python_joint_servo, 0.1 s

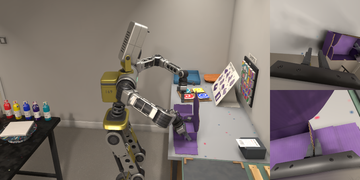R joints 76 44 -112 116 28 -67 98, 456 -167 19, 57 -3 -82, -6 -100 0, 2. L joints 91 52 -100 101 100 -69 44, 447 185 119, -1 -27 -96, -5 -96 27, 23. Torso joints 437. Base. Camera 219 -1530 961, -7 91 -40, 100 7 -3
right.servo_j([1.331, 0.763, -1.955, 2.018, 0.484, -1.168, 1.703])
right.gripper.move(0.002)
left.servo_j([1.582, 0.899, -1.753, 1.764, 1.737, -1.202, 0.764])
left.gripper.move(0.023)
torso.move(0.437)
base.move(0.000, 0.000, 0.000)

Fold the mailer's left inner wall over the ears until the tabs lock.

right.servo_j([1.310, 0.758, -1.968, 2.004, 0.452, -1.155, 1.714])
right.gripper.move(0.000)
left.servo_j([1.539, 0.929, -1.747, 1.736, 1.757, -1.168, 0.693])
left.gripper.move(0.020)
